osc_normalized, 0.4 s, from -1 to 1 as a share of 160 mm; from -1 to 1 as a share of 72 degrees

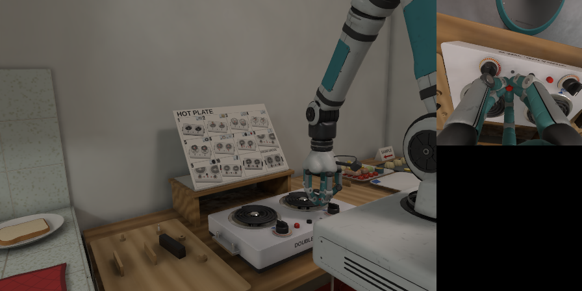R 415 -87 125, 1 0 -100, 65 76 1, 10, tips 0 -13 146, 12 -4 146, 8 10 146, -8 11 146, -12 -4 146. Base. Camera -159 554 446, 87 -47 -18, -48 -87 -5

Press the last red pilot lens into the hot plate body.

[-0.051, 0.041, -0.136, 0.001, -0.002, 0.003, 1.00, 0.000, 0.000, 0.000, 0.000, 0.000, 0.000, 0.000, 0.000, 0.000, 0.000, 0.000, 0.000, 0.000, 0.000, 0.000, 0.000, 0.000, 0.000]
